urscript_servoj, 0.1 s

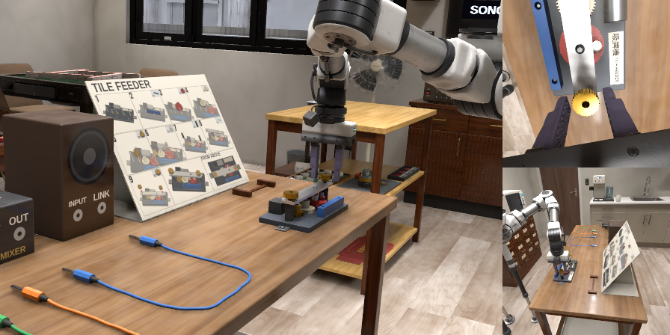R joints -55 110 97 138 82 71 -169, 555 -69 75, 0 1 -100, 100 -3 0, 40. Torso joints 615. Base. Camera 248 1200 373, 35 -91 -22, -93 -37 5
servoj([-0.9674, 1.9153, 1.6975, 2.4130, 1.4260, 1.2385, -2.9445])
rq_move(162)
set_torso([0.615])
set_base([0.000, 0.000, 0.0000])

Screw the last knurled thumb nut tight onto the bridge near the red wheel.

servoj([-0.9673, 1.9151, 1.6977, 2.4130, 1.4260, 1.2383, -2.9433])
rq_move(255)
